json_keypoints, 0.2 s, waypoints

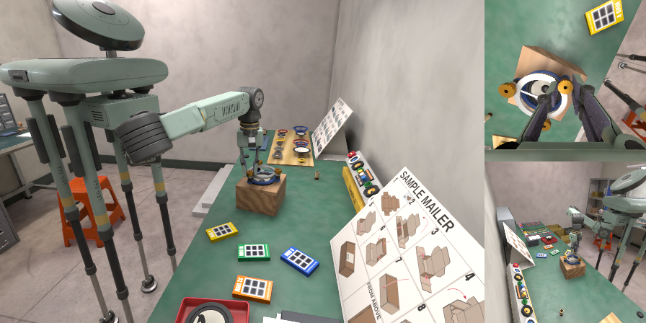R 565 157 158, 0 0 -100, -83 -55 0, 24. Base. Camera 946 -542 533, -47 79 -40, 87 50 -2
{"arm": {"points": [565.4, 157.5, 277.9, 583.7, 169.3, 157.9, 547.0, 145.0, 158.0]}, "base": [0.0, 0.0, 0.000]}

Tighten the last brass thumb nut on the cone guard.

{"arm": {"points": [565.4, 157.3, 278.0, 584.0, 161.2, 157.9, 546.4, 153.0, 158.0]}}
